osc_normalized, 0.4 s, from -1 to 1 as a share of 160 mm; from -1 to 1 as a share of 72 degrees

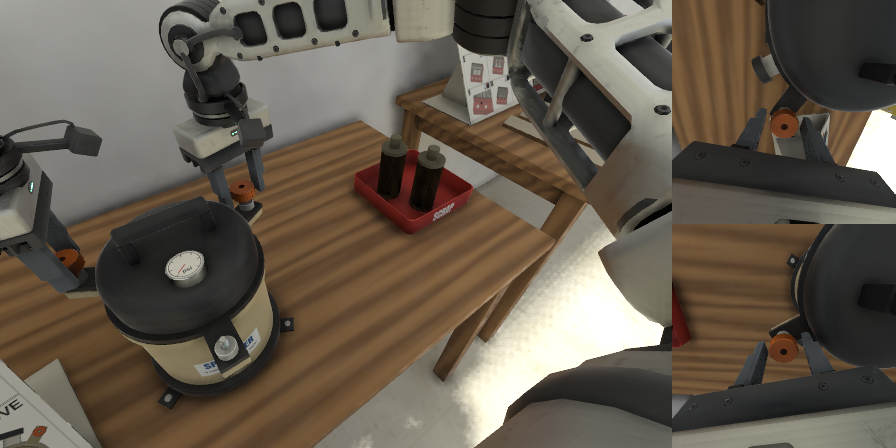R 510 -101 199, 0 -1 -100, -37 93 0, 48. L 482 126 198, 0 0 -100, -100 1 0, 48. Base. Camera 111 -39 508, 62 -34 -70, -48 -88 0

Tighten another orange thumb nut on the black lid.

[0.000, -0.002, 0.002, 0.003, -0.001, 0.711, 0.13, 0.000, 0.003, -0.002, 0.001, -0.001, 0.710, 0.13, 0.000, 0.000, 0.000]
